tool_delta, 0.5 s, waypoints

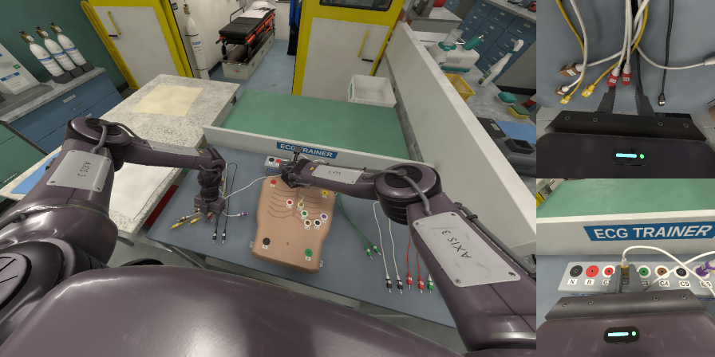R 114 627 560, 13 56 82, 99 0 -16, 12. L -241 702 300, -14 89 -43, 95 0 -31, 35. Base. Camera 719, 0 80 60, 100 0 0

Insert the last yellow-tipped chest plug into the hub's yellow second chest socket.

R490499506500498500488 L504489498500500500509 B500500500
